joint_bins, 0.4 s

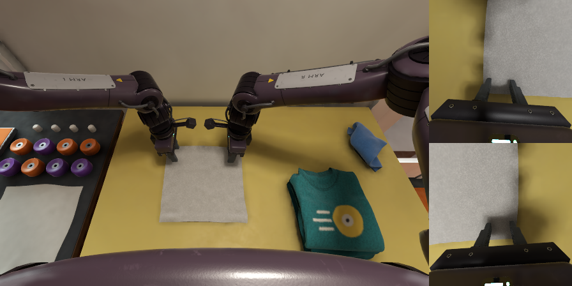R joints 94 19 -121 88 -55 7 70, 490 -56 808, 0 11 -99, 100 0 0, 40. L joints 93 32 -120 92 -57 5 60, 493 137 808, 0 -10 -99, -100 0 0, 40. Torso joints 718. Base. Head 0 56. Camera 128 1 1417, 55 0 -83, 0 -100 0

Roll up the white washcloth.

124 126 127 124 130 127 127 94 124 127 127 125 131 126 126 93 128 128 128 128 128 128
